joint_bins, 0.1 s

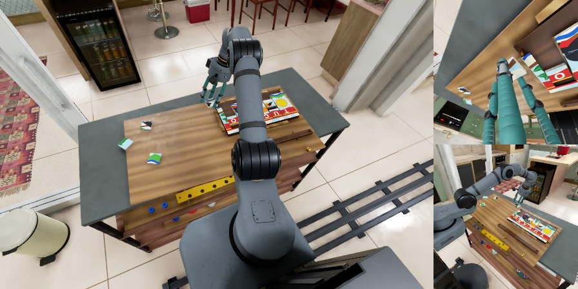R joints 19 0 60 56 -3 83 -47, 683 -108 89, 3 34 -94, -7 -94 -34, 58. Torso joints 824. Base. Camera 6 144 767, 52 -22 -82, -39 -92 0

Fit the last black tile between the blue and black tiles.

128 128 129 126 127 129 128 101 128 128 107 128
